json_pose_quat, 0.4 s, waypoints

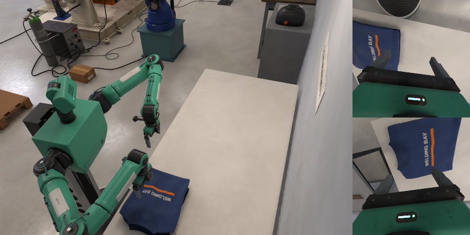R 487 -145 306, 1 -2 -100, 14 99 -2, 110. L 416 180 278, -1 -2 -100, 14 99 -2, 110. Base. Camera 900 -770 1429, -24 69 -69, 96 27 -7
{"right": {"position": [0.487, -0.145, 0.306], "rotation": [0.004, 0.070, 0.998, -0.009], "gripper": 0.110}, "left": {"position": [0.416, 0.180, 0.278], "rotation": [0.002, -0.071, -0.997, 0.011], "gripper": 0.110}, "base": [0.000, 0.000, 0.000]}

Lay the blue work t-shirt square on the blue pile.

{"right": {"position": [0.477, -0.163, 0.313], "rotation": [0.000, 0.070, 0.998, -0.003]}, "left": {"position": [0.417, 0.185, 0.286], "rotation": [0.002, -0.071, -0.997, 0.006]}}
